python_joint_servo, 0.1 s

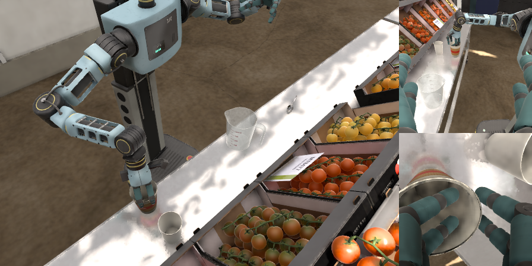R joints -23 73 24 109 -119 83 -130, 427 -515 104, 25 -20 -95, 74 -59 32, 16, tips 19 -14 130, 19 18 131, -19 19 131, -19 -16 130. L joints 44 54 -6 98 -39 92 -134, 412 212 431, -11 -98 -18, -99 10 5, 112, tips 19 66 131, 19 -66 131, -19 -66 131, -19 66 131. Torso joints 741. Camera 809 -788 907, -37 56 -75, 84 55 0
right.servo_j([-0.408, 1.267, 0.426, 1.895, -2.082, 1.442, -2.278])
right.gripper.move(0.016)
right.move_thumb(0.019, -0.014, 0.130)
right.move_index(0.019, 0.018, 0.131)
right.move_middle(-0.019, 0.019, 0.131)
right.move_ring(-0.019, -0.016, 0.130)
left.servo_j([0.771, 0.950, -0.108, 1.704, -0.680, 1.604, -2.340])
left.gripper.move(0.112)
left.move_thumb(0.019, 0.066, 0.131)
left.move_index(0.019, -0.066, 0.131)
left.move_middle(-0.019, -0.066, 0.131)
left.move_ring(-0.019, 0.066, 0.131)
torso.move(0.741)

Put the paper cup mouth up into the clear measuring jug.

right.gripper.move(0.008)
right.move_thumb(0.019, -0.008, 0.128)
right.move_index(0.019, 0.015, 0.131)
right.move_middle(-0.019, 0.018, 0.131)
right.move_ring(-0.019, -0.011, 0.128)
